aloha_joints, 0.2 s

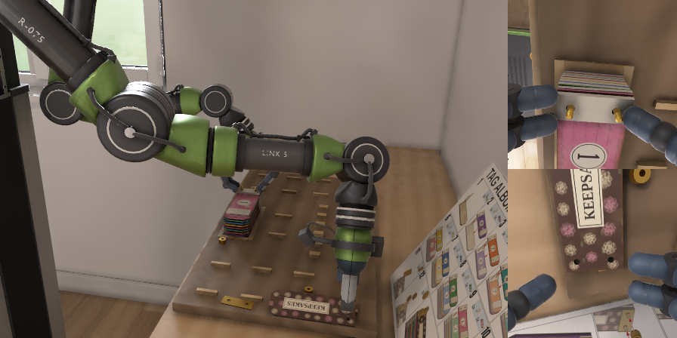R joints -14 35 50 -27 -92 -76, 648 -102 69, -1 22 -98, -1 98 22, 50, tips 0 -35 131, 12 33 132, -12 33 132. L joints 11 -22 118 8 -56 167, 395 270 72, 2 1 -100, 100 1 2, 45, tips 0 30 129, 12 -32 131, -12 -32 131. Torso joints 732. Base. Camera 638 -836 583, -19 91 -37, 98 21 1
[0.196, -0.376, 2.067, 0.146, -0.982, 2.912, 0.36, 0.000, 0.030, 0.129, 0.012, -0.032, 0.131, -0.012, -0.032, 0.131, -0.240, 0.609, 0.881, -0.464, -1.609, -1.335, 0.40, 0.000, -0.035, 0.131, 0.012, 0.033, 0.132, -0.012, 0.033, 0.132, 0.732, 0.000, 0.000, 0.000]

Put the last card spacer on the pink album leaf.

[0.195, -0.376, 2.065, 0.145, -0.981, 2.914, 0.24, 0.000, 0.024, 0.127, 0.012, -0.027, 0.130, -0.012, -0.028, 0.130, -0.240, 0.620, 0.850, -0.456, -1.594, -1.328, 0.40, 0.000, -0.035, 0.131, 0.012, 0.033, 0.133, -0.012, 0.033, 0.132, 0.732, 0.000, 0.000, 0.000]
